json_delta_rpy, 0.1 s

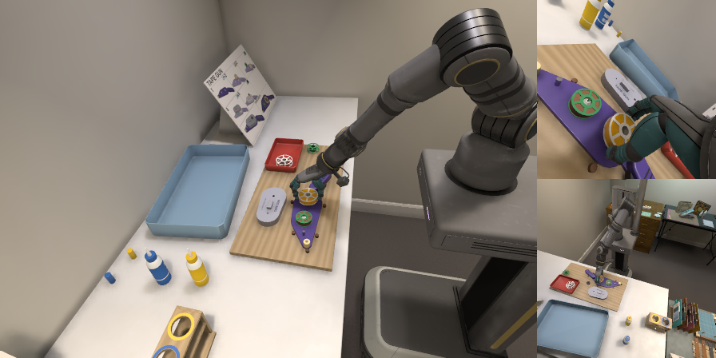R 471 34 53, -2 -1 -100, 100 1 -2, 51, tips 13 8 104, 18 72 105, 3 72 105. Base. Camera 372 649 662, 25 -72 -65, -96 -25 -9

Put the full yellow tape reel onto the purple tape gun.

{"arm": {"position": {"x": 0.0, "y": 0.5, "z": -4.0}, "grip": 0.45}}
